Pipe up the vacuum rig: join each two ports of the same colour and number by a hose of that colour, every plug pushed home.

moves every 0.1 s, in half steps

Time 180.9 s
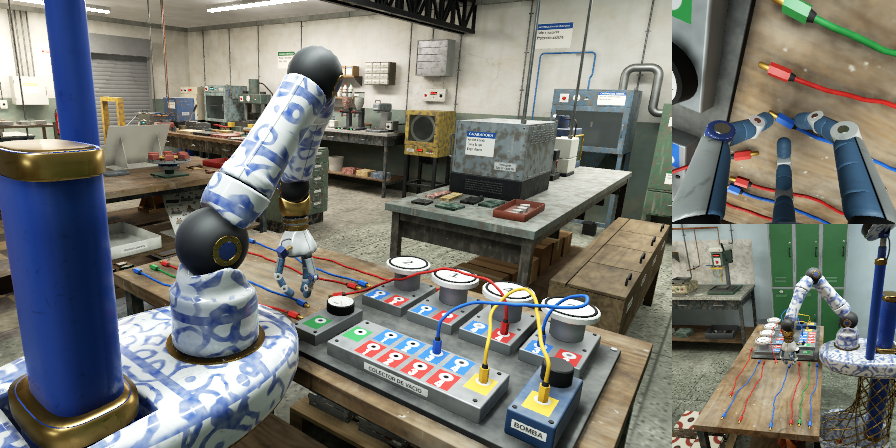C516 R482616520508599492433511573029t500477647i519511647m481511647e490494471

R505516505500496500500
R503518505500494500500
R503518505
R504518503
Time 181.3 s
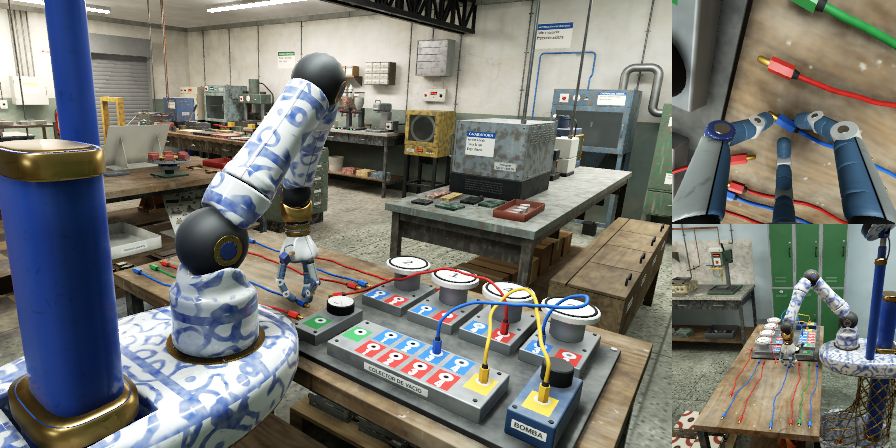C516 R482620521508599492431511571029t500477647i519511647m481511647e491496473

R502516500
R500514500
R500512500
R500508500
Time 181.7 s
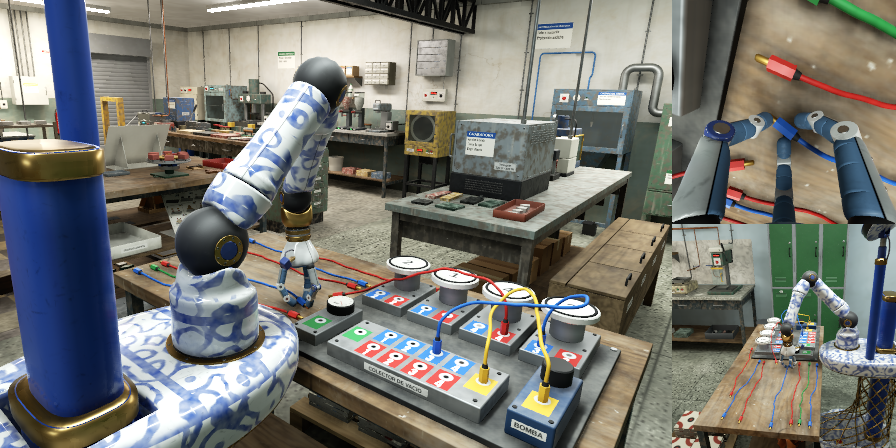C516 R483622521508599492431511571029t500477647i519511647m481511647e492498475

R500506500t500501499
hold
Rt500502500
Rt500502500
hold
Rm501500500
Rt500501500i496497500m504497500
R498502500t500501500
Rt500501500i496497500m504497500
